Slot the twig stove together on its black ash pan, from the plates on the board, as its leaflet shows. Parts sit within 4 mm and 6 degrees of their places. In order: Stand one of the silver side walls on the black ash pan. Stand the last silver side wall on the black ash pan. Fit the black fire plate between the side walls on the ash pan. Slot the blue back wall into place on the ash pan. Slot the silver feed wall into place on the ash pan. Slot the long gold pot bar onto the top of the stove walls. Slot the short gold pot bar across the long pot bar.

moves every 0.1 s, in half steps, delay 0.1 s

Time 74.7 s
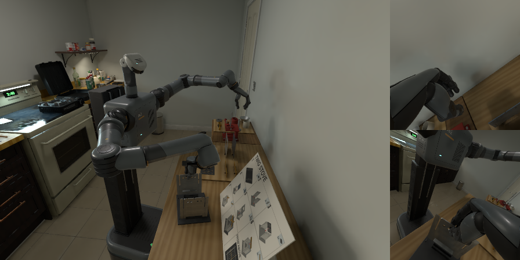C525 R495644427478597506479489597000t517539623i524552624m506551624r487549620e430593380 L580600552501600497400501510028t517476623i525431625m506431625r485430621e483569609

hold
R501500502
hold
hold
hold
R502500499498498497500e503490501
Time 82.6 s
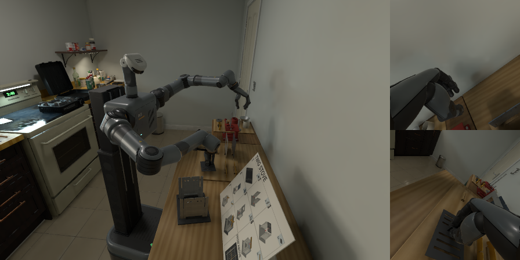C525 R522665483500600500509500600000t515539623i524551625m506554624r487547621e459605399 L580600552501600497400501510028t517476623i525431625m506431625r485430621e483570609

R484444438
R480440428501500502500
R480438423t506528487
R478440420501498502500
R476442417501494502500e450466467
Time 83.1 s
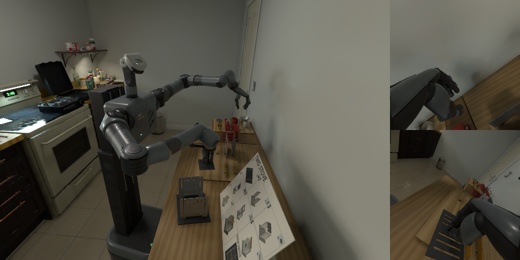C525 R517649465500600501509499600000t516539623i524551625m506554624r487547621e448598389 L580600552501600497401501510028t517476623i525431625m506431625r485430621e483570609

R475448415501490502500e449464470
R473454411501486502500
R471462408501484502500
R467472406503484501500
R464482405501486502500
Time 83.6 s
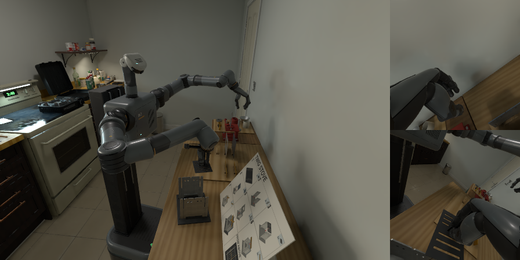C525 R509637439500600502497498600000t516539623i524551625m506554624r487547621e432589380 L580600552501600497400501510028t517476623i525431625m506431625r485430621e483569609

R462492406501492502500
R463500410501496502500e453478488
R466506420
R470508434
R476510449
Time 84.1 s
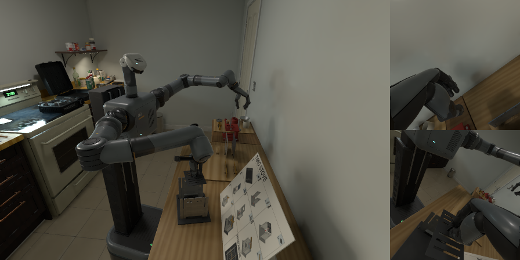C525 R500637417500600504492496600000t516539623i524551625m506554624r487547621e419585377 L580600552501600497400501510028t517476623i525431625m506431625r485430621e483569609

R483510464t507528487i498480490
R489508478
R495506487498500501500
hold
hold
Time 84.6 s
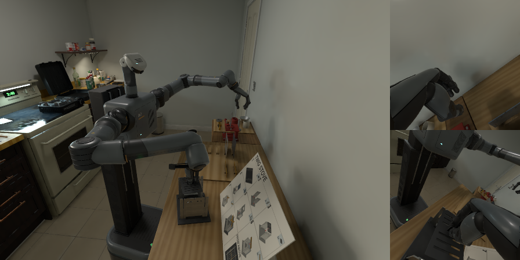C525 R497639411499600503492497600000t516538623i524551625m506554624r487547621e416584377 L580600552501600497400501510028t517476623i525431625m506431625r485430621e483569609

hold
R508502505501506502500
R514504508499512503500
R513506506499510503500
R507510503
R503526501500502500500
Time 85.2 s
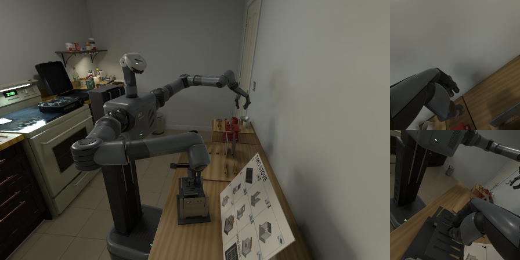C525 R499640412497600503498497600000t516538623i524551625m506554624r487547621e418585377 L580600552501600497400501510028t517476623i525431625m506431625r485430621e483569609

R500544500
R500562500
R500572500
R500572500e507520500
R500562500
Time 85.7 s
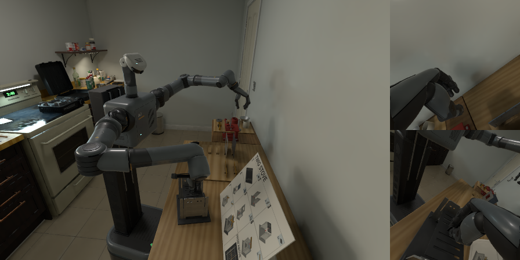C525 R500653412497600503499497600000t516538623i524551625m506554624r487547621e419591377 L580600552501600497400501510028t517476623i525431625m506431625r485430621e483569609

R500546500
R498532501
R500518500
R498512501
R498508501
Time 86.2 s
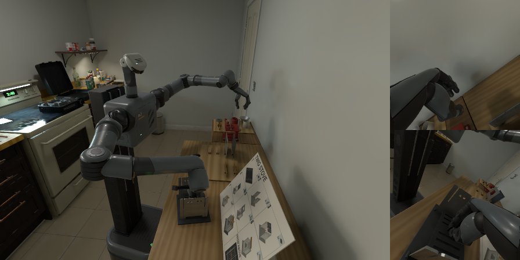C525 R500665412497600503499497600000t516538623i524551625m506554624r487547621e421595378 L580600552501600497400501510028t517476623i525431625m506431625r485430621e483569609

hold
R500502500
hold
hold
hold
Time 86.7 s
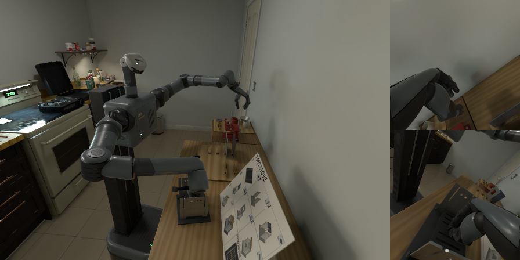C525 R500666412497600503499497600000t516538623i524551625m506553624r487547621e421595378 L580600552501600497400501510028t517476623i525431625m506431625r485430621e483569609

Rt507528487i498479489
Rt505521492i499484493m500493497
Rt502507498i500494498m500497499
R500498500t500499500i500501500m500501500r500501500
Ri500502500m500502500r500502500
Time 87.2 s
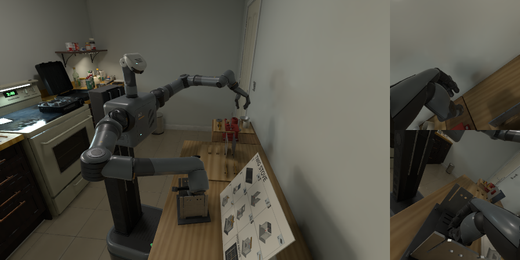C525 R500666412497600503499497600000t516537623i524551625m506553624r487547621e421595378 L580600552501600497400501510028t517476623i525431625m506431625r485430621e483569609

R500496500t500499499i500503500m500502499r500503500
R500492500t500499500m500503500r500503500
R500486500t500495500i501507500m500505500r499507500
R498474501t501489500i501513499m500511500r498517500
R500460500t501489500i501514499m500511500r499517501
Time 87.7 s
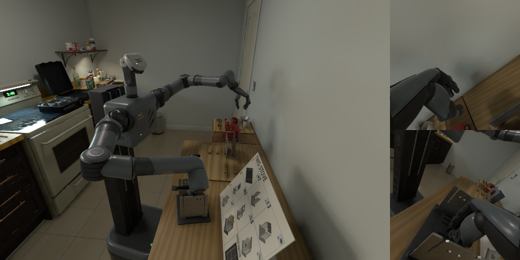C525 R500664412497600503499497600005t516534623i524555625m506557624r487551621e420595378 L580600552501600497400501510028t517476623i525431625m506431625r485430621e483569609

R500440500t500493500i501510500r499511500
R500422500m500504501r499506500
R500404500
R498394501500502500500i500501500e493460500
R496390500500510500500e479454501
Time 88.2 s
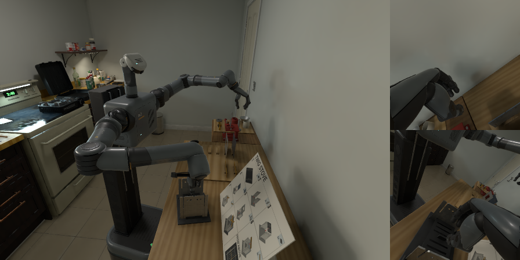C525 R500647412498600503499497600028t516524623i525568625m506569625r485569621e418588377 L580600552501600497400501510028t517476623i525431625m506431625r485430621e483569609

R488390500501520502500e469448502
R481392500501530502500
R476394498500536500500
R469398495500538500500
R466398494500538500500
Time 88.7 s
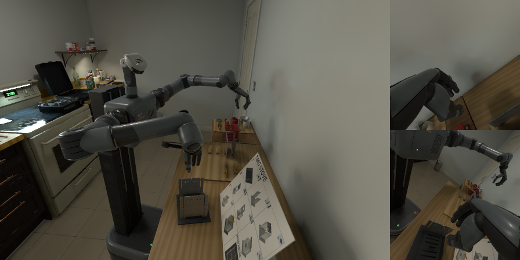C525 R496617412498600503520498598028t516524623i526569624m506569625r485569621e408575378 L580600552501600497400501510028t517476623i525431625m506431625r485430621e483570609

R463402492501538502500
R461402489503538501500
R457404486502538499500 L499504494
R453406484500538500500 L495512487
R452408482501538502500 L489528478503500501500
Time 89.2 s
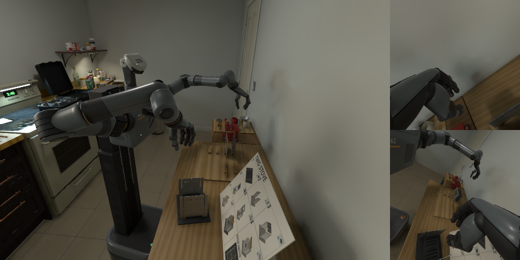C525 R484588409500600504556497583028t516524623i526569624m506569625r485569621e386561386 L580601551501600497401501510028t517476623i525431625m506431625r485430621e483570609

R450408479501538502500 L486544469
R448410475500538500500 L483562456
R448412471500538500500 L478574448501500502500
R445414467499538503500 L472580445503500501500
R446418465499536503500 L471580448503498501500
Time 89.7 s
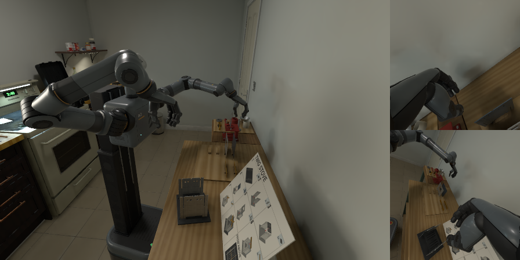C525 R470563403501600504582497557028t516524623i526569624m506569625r485569621e373556396 L575616540500600499400500510028t517476623i525431625m506431625r485430621e486574608

R451428464500532500500 L478578455
R456436466500526500500e490504503 L485572467e515518491
R463450469500518500500e503512489 L490560480
R472464473500510500500 L497546490
R480480479 L499534494
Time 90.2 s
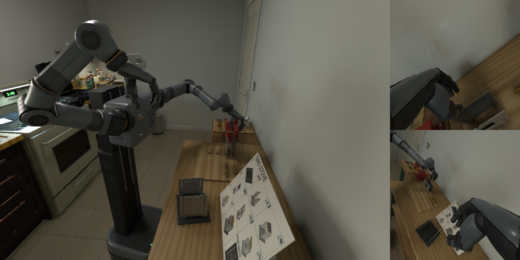C525 R459547395502600504593496536028t516524623i526569624m506569625r485569621e370556397 L570633532500600500400500509028t517476623i525431625m506431625r485430621e489579606

R488492488 L501522497
R495498496 L501510502502500499500
hold
R500500500
hold
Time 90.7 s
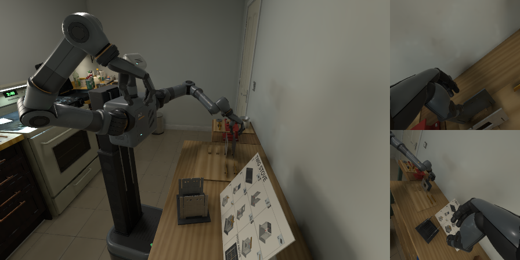C525 R456544391502600503594497535028t516524623i526569624m506569625r485569621e370557396 L570638531500600501400500509028t517476623i525431625m506431625r485430621e490581606

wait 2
L500512500t500495500i500505500m500505500r500505500
L497526499498502501500
L497544499t500495500i500505500m500505500
L497554499t500496500i500505500m500505500r500505500
L499546498t500496500i500505500m500505500r500505500
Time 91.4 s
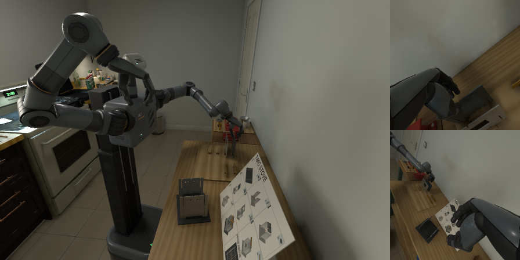C525 R456544391502600503594497535028t516524623i526569624m506569625r485569621e371557396 L570647531500600500400500510017t517470623i525437625m506437625r486436621e490584606

L499530498t500496500i500505500m500505500r500505500
Lt500496500i499505500m500505500r500505500
Lt500496500i499505500m500505500r500505500
L500498500t500496500i499506500m500505500r500505500
Lt500496500i499506500m500505500r500505500
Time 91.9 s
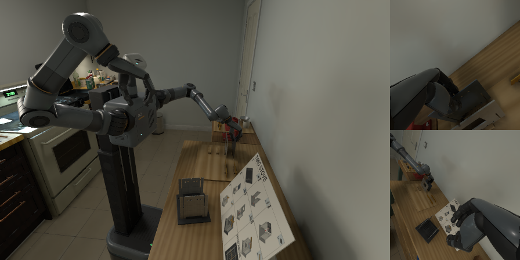C525 R456544391502600503594497535028t516524623i526569624m506569625r485569621e371557396 L570651531500600500400500510005t517465624i524444625m506444625r487443621e491586606

Lt500496500m500504500r500505500
Lt500499500i500502499m500501500
Lt501488496i499507497m500503498r501506500
Lt503477490i499513494m500506496
Lt504469484i499518491m500508495r500505498
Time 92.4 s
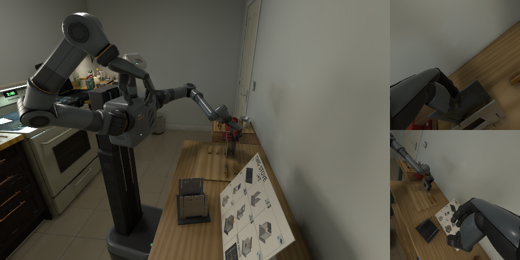C525 R456544391502600503594497535028t516524623i526569624m506569625r485569621e371557396 L570651531500600500400500510000t517462623i524449625m506448624r487448622e491586606

L500500500r501507496
Lt505470485i499518491m500508496r501508496
L500498500r501507497
L500490500
L500478500i499517492
L499466498
L499462494
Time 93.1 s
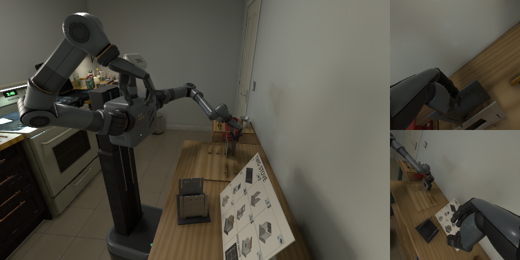C525 R456544392502600503594497535028t516524623i526569624m506569625r485569621e371557396 L570647530500600500400500510000t516461623i524449624m506448624r487449622e490584606

L498464473
L498470450e524494474
L498474427i498519491
L495472410
L488470398500498500500
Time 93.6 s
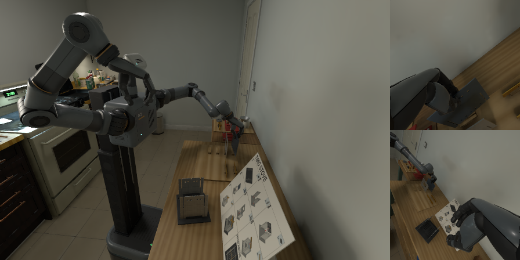C525 R456544392502600503594497535028t516524623i526569624m506569625r485569621e371557396 L569640518500600500400500510000t517461623i524448625m506449624r487451621e495583601

L483466394499498498500
L479466396500498496500e540498427
L475466396500498496500e535492423
Re500498500 L469468397501496497500e532494420
L464468398e527494414
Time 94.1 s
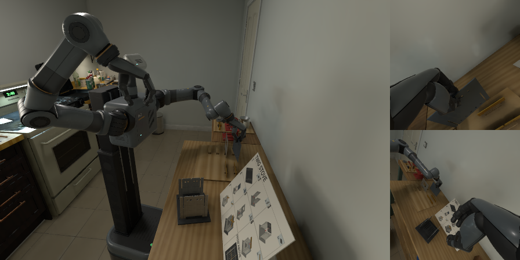C525 R456544392502600503594497535028t516524623i526569624m506569625r485569621e371557396 L563631488502600500400502507000t517461623i524448625m506449624r487451621e508584577

L461466400499498498500e521488418
L456470403499498498500
L452468405500498496500m500506497
L447470408500498496500
L443470408e498482415
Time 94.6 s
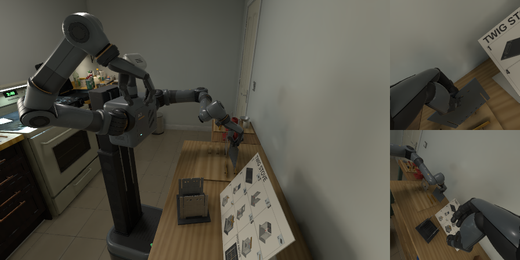C525 R456544391502600503594497535028t516524623i526569624m506569625r485569621e371557396 L551623461504600500400504505000t517461623i524448625m506449624r487451621e512582554

L439472410499496498500
L434474414
L431476416501498497500
L429478417501498497500
L426480419499498498500e467480415
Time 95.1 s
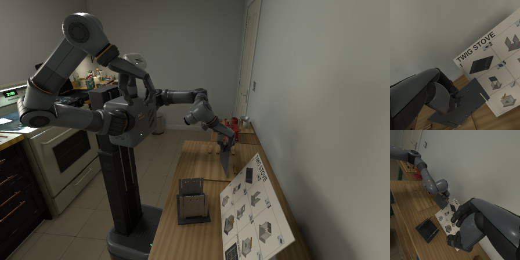C525 R456544391502600503594497535028t516524623i526569624m506569625r485569621e370557396 L534617438506600501400506502000t517461623i524448625m506449624r487451621e508578530

L424484420499498498500
L426486423501498497500e453476418
L430490430499498498500e451468429
L440494438499498498500e451480434
L451498450e458498446
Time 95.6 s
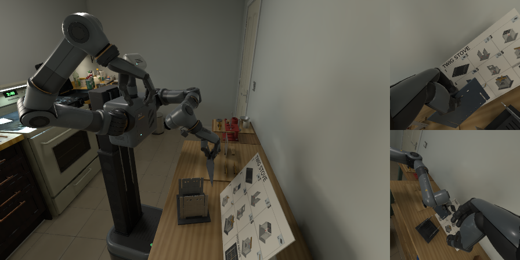C525 R456544391502600503594497535028t516524623i526569624m506569625r485569621e371557396 L515615418508600501400508500000t517461623i524448625m506449624r487451621e495572510

L463502462e466502460
L478504476t505471486r500506497e478502476
L487504487e487502487
hold
L497498499
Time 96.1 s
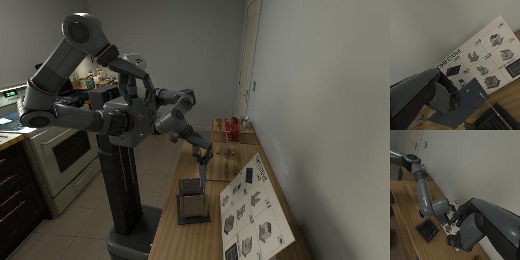C525 R456545391502600504594497535028t516524623i526569624m506569625r485569621e371557396 L509616412508600501400508500000t517461623i524448625m506449624r487451621e490573503

hold
hold
L503504505496502498500
L507510508493502497500i498520490m500505498
L506516506
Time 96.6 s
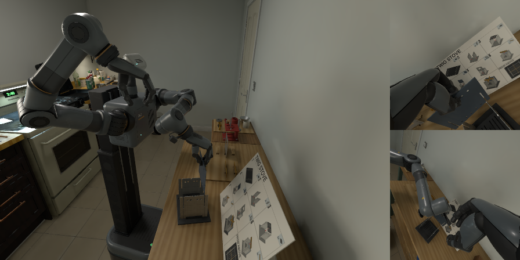C525 R456545391502600504594497535028t516524623i526569624m506569625r485569621e371557396 L509617412509600499400509501000t517461623i524448625m506449624r487451621e491573504

L502518503497500499500
L498522501
L500528500
L498542501
L498554501
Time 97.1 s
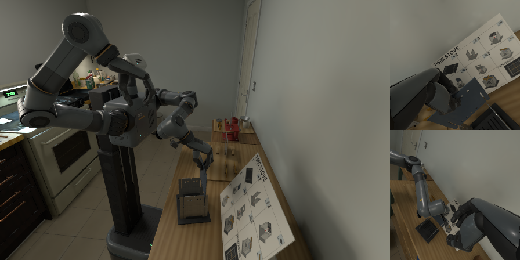C525 R456544391502600504594497535028t516524623i526569624m506569625r485569621e371557396 L510623412509600497400509501000t517461623i524448625m506449624r487451621e493576506

L500554500e501522497
L501550502e500516496
L498538501
L497530499
L496532500501500495500
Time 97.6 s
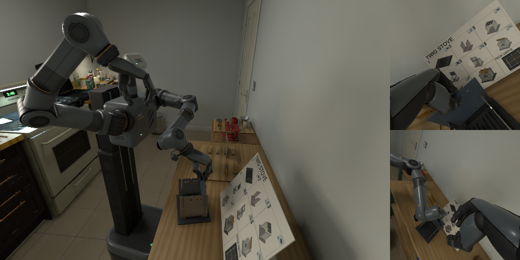C525 R456544391502600504594497535028t516524623i526569624m506569625r485569621e370557396 L510637412509600497400509501000t517461623i524448625m506449624r487452621e493582505

L494542501503500489500e489502490
L496542498e487496487
L498532497e494500494
Re500496500 L500526500499500503500e500506500
L502526503498500508500e505514504
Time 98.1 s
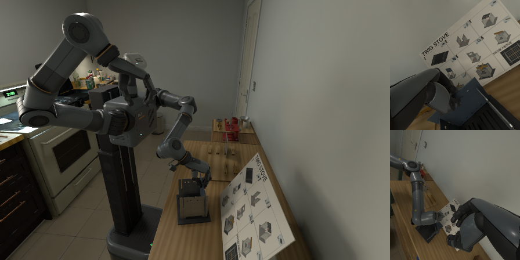C525 R456545391502600504594497535028t516524623i526569624m506569625r485569621e370556397 L510647412514599498401514501000t517461623i524448625m506449624r487452621e491584503

L501522502e505514504
L502516499499500505500e504506502
L500512500
L500506500
hold
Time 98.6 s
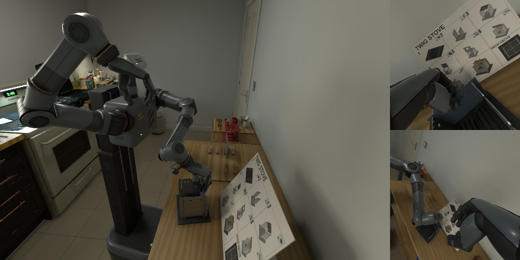C525 R456544391502600504594497535028t516524623i526569624m506569625r485569621e370557396 L510651412509600497400509501000t517461623i524448625m506449624r487452621e492586503

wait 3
Lt503478490i499515493m500503498r500504498
L498498501t501492497i500505498m500501499r500501499
Lt500501500i500499500m500499500r500499500
L501496502t500501500i500499500m500499500r500499500
L500492500t500502500i500499500m500498500r500498500
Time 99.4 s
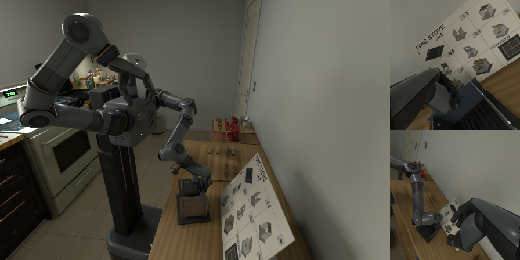C525 R456544391502600504594497535028t516524623i526569624m506569625r485569621e370557396 L510651412509600497400509501000t517463623i524446625m506448624r487450621e492586503

L500486500t500502500i500498500m500498500r500498500
L500474500t500505500i501491500m500493500r499493500e498474501
Re502500499 L501462502t500511500i501485500m500488500r499488500
L502446508t500512500m500488500r498483501
L509436518t500507500i501492499m500490500r499488500
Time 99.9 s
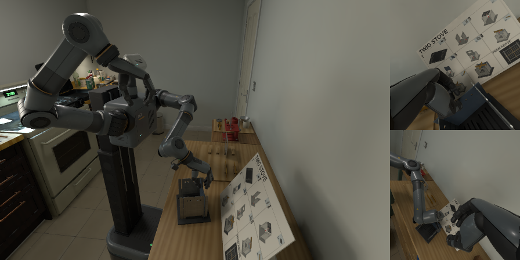C525 R456544391502600504594497535028t516524623i526569624m506569625r485569621e371558396 L510645412509600497400509501017t517470623i525435625m506439624r486441621e492582503

L518434543498502501500r499492500
L532436565
L540444583497502502500
L545452590496502505500
L545458594496502505500e540474606
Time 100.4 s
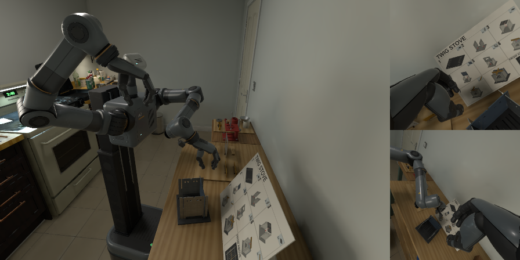C525 R456544391502600504594496535028t516524623i526569624m506569625r485569621e370557396 L517628427508599494400508502028t517475623i526431624m506431624r485431621e501572518

L547464598498504504500e532476611
L548470599498504504500e524484614
L548478599496502505500e516492616
L546484601495502503500e506496615
L547488602497502502500e498500613
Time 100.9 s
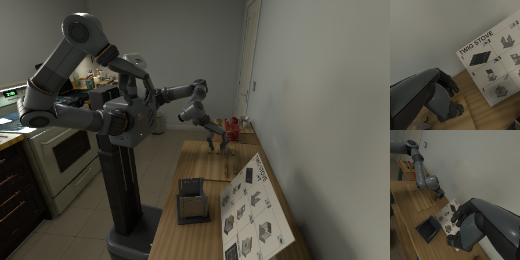C525 R456544391502600504594496535028t516524623i526569624m506569625r485569621e371557396 L530620453505599490400505505028t517475623i526431624m506431624r485430621e509568548

L546494603498504504500e488504612
L546502603496504505500e479506608
L546510603496502505500e470508606
L544512604498502504500
L541518604498504504500
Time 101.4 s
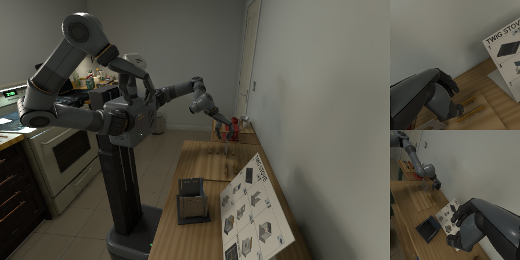C525 R456544391502600504594496535028t516524623i526569624m506569625r485569621e371557396 L542620481501599485400502508028t517475623i526431624m506431624r485430621e505569579

L538524603495504503500
L536530602
L533532602498500501500e447502567
L529536599e446498558
L525540597
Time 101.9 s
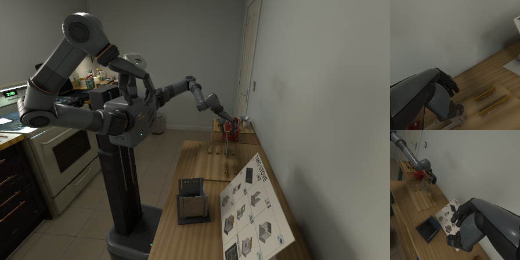C525 R456544392502600504594497535028t516524623i526569624m506569625r485569621e371557396 L553628511499598482400500510028t517475623i526431624m506431624r485430621e489571605

L520542588
L515538580
L510532564
L505526548
L502520531
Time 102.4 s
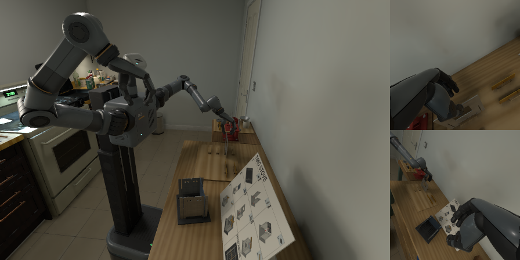C525 R456544392502600503594497535028t516524623i526569624m506569625r485569621e371557396 L556638530499598482400500510028t517475623i526431624m506431624r485430621e478572613

L501514518
hold
hold
hold
hold
L502510496t500498500i500501500m500502500r500503500
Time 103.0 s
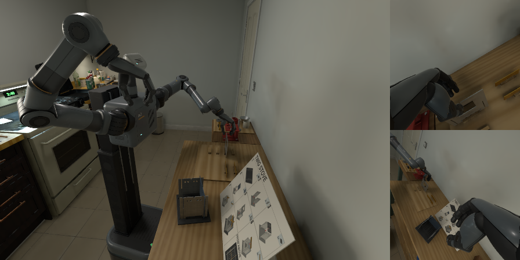C525 R456544391502600503594497535028t516524623i526569624m506569625r485569621e371557396 L556640533499598482400500510028t517475623i526431624m506431624r485430621e477572614

L504524495501500502500t500496500i500503500m500504500r500505500
L503540498
L502546499t500496500i500503500m500504500r500505500
L500540500i500503500m500504500r500505500
L500526500t500497500i500503500m500504500r500505500
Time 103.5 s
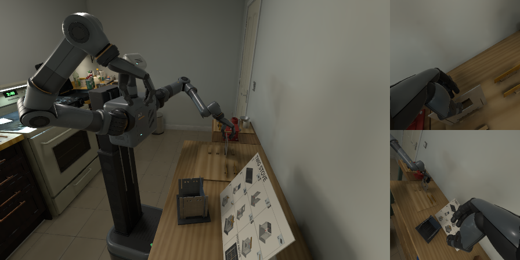C525 R456544391502600503594497535028t516524623i526569624m506569625r485569621e371557396 L557648532498598483400499510020t517471623i525434624m506436624r486436621e480575613

Lt500497500i500503500m500504500r500505500
Lt500497500i500503500m500504500r500505500
L500500500t500497500i500503500m500504500r500505500
Lt500497500i500503500m500504500r500505500
Lt500497500i500504500m500504500r500505500
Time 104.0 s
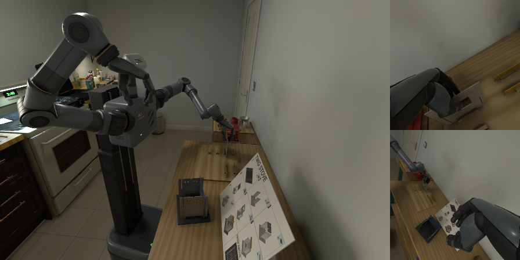C525 R456544391502600503594497535028t516524623i526569624m506569625r485569621e371557396 L557650532498598483400500509009t517466623i525439624m506443624r487445621e481577613

Lt500497500m500505500
Lt500497500i500504500m500505500
Lt499496500i500504500
Lt500501500i500504500
Li500504500m500500499
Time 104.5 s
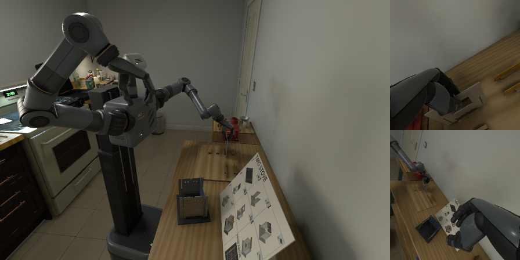C525 R456544391502600503594497535028t516524623i526569624m506569625r485569621e371557396 L557650532498598483400500510002t517464624i524444624m506448625r487447621e481577613

Li500504500
Lt500492498i500502499m500502499r500501499
L500498500t502480493i499507496m500506498r500503499
L500496500t503470487i499512493m500509496r500504498
L500494500t504470486i499514493m500510495r500505498
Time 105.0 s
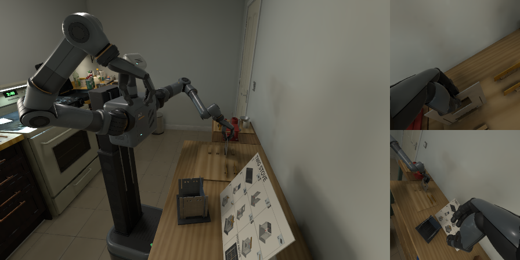C525 R456544391502600503594497535028t516524623i526569624m506569625r485569621e371557396 L557650532498598483400499510000t517462623i524448623m506448624r487448621e481577613

Lt504472487
hold
hold
L500488500
L500478500
L499468498
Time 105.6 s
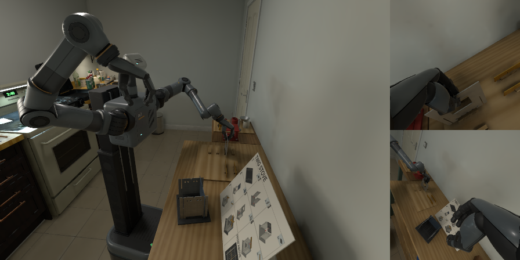C525 R456544391502600503594497535028t516524623i526569624m506569625r485569621e371557396 L557649532498598483400500510000t516461623i524448623m506448624r487448621e480576613

L497462495
L495464480
L491472458e519492484
L485474437
L481470418t505472486m500510494
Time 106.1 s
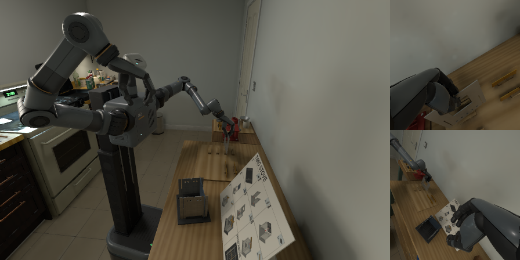C525 R456544392502600503594497535028t516524623i526569624m506569625r485569621e371557396 L556641527498598483400500509000t517461623i524447623m506449624r487450620e481574612

L475468408502500499500
L471464405501498497500
L469464405500498496500e550498444
L466464404500498496500e551496437
L461466404500496496500e549496433
